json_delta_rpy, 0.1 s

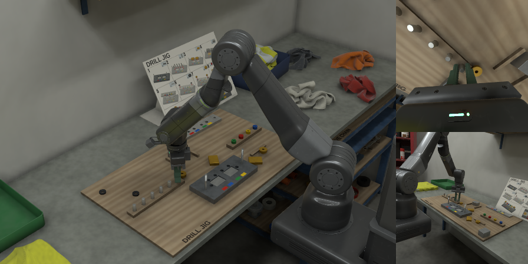R 554 135 43, 0 0 -100, 76 -65 0, 16. Base. Camera -458 1136 1163, 56 -62 -55, -74 -68 0

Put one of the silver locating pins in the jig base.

{"arm": {"grip": 0.00}}
